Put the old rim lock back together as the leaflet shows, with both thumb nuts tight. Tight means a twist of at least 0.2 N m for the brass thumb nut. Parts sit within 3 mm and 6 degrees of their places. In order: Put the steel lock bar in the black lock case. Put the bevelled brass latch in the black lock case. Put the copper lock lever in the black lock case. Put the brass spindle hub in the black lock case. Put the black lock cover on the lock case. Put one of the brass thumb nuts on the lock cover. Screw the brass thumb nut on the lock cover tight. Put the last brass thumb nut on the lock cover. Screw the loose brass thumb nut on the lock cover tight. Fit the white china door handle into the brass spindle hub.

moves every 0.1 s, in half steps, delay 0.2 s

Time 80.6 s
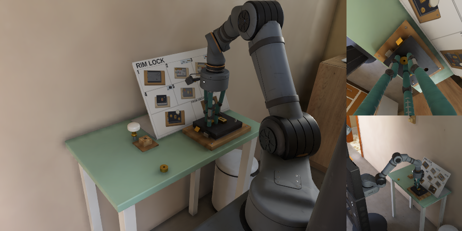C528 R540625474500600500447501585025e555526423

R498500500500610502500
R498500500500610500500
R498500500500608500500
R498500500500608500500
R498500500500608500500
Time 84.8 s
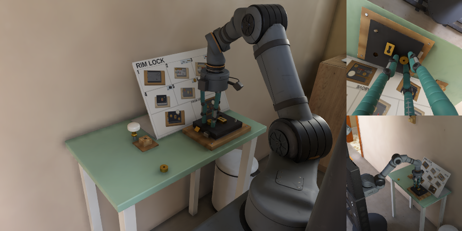C528 R540625474500600500535500406034e558528422

R500500500500400500481
R500500500500436500500
R500500500500474500500
R500500500500492500500
hold
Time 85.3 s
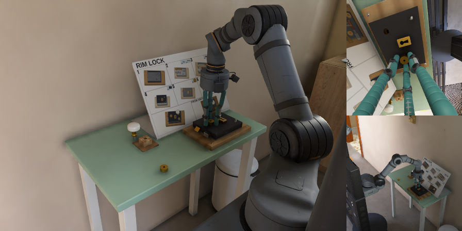C528 R540625474500600500592500461027e558529422

hold
hold
hold
R498500500500546500500e504504498
R498500500500594500500
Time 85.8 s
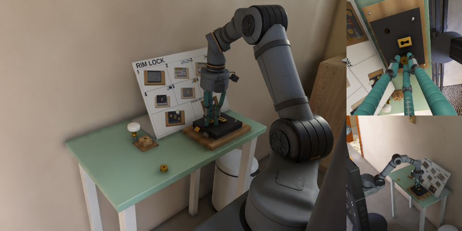C528 R540625474500600500593500462025e558529423

R498500500500608500500
R498500500500608500500
R498500500500608500500
R498500500500608500500
R498500500500608500500
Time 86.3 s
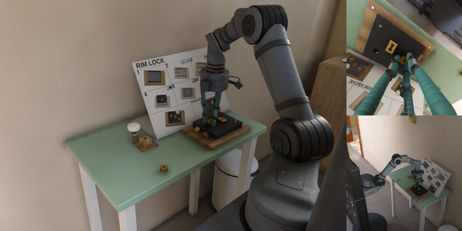C528 R540625474500600500531500405025e558529422

R498500500500610500500
R498500500500610502500
R498500500500608502500e502500498
R498500500500608502500
R498500500500608502500
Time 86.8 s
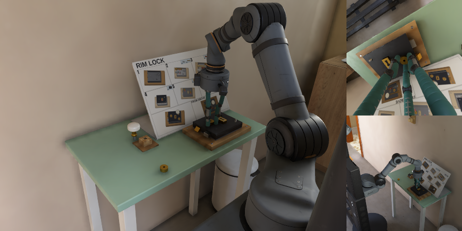C528 R540625474500600500434500425025e557527423

R498500500500608502500
R498500500500608502500
R498500500500610502500e502500498
R498500500500610500500
R498500500500608502500
